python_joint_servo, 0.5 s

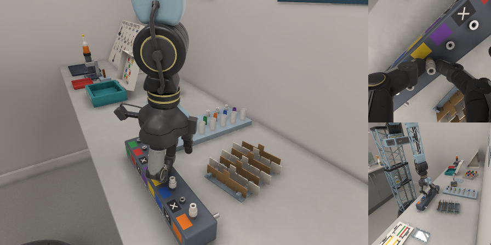R joints 28 71 3 109 4 3 -79, 534 -204 80, -2 8 -100, 67 74 4, 9, tips 0 -16 174, 30 95 176, 0 16 178, -30 95 176. Torso joints 857. Base. Camera 405 -584 434, 37 78 -50, 90 -44 -2
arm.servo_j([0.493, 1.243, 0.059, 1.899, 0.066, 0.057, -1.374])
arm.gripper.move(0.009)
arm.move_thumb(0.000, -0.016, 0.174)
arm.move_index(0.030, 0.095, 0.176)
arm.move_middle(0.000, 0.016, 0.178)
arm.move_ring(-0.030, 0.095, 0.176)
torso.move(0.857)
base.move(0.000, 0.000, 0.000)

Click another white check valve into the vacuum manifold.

arm.servo_j([0.498, 1.222, 0.062, 1.913, 0.063, 0.065, -1.373])
arm.gripper.move(0.000)
arm.move_thumb(0.000, 0.003, 0.166)
arm.move_index(0.030, 0.096, 0.176)
arm.move_middle(0.000, -0.016, 0.162)
torso.move(0.858)
